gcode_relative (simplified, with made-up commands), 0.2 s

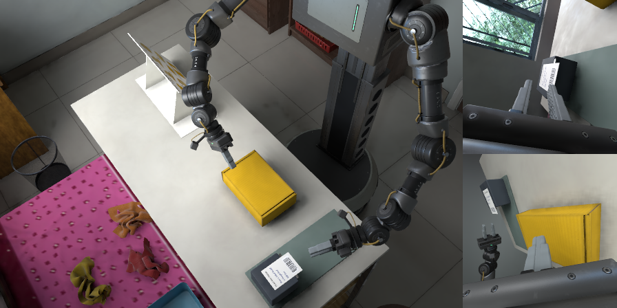R 595 -27 160, 8 69 -72, -9 -71 -70, 0. L 630 386 132, 86 -48 -19, -20 4 -98, 28. Base. Camera 1098 642 1522, -33 -43 -84, -72 69 -7

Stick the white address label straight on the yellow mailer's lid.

T1 G91 G1 X-0.6 Y-0.3 Z-14.2 A0.0 B0.0 C0.0 S0.5
T2 G91 G1 X0.1 Y0.5 Z-14.7
